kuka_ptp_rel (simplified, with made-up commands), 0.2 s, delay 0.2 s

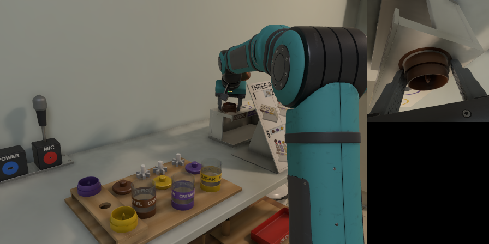R joints 52 16 84 -10 49 18, 569 -707 960, 21 -49 -85, 92 40 0, 64. Camera 114 316 1249, 52 -79 -31, -83 -56 2

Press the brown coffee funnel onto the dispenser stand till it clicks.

PTP_REL {A1 -0.01, A2 -0.12, A3 -0.43, A4 0.07, A5 0.54, A6 -0.10}
GRIP(63.4)
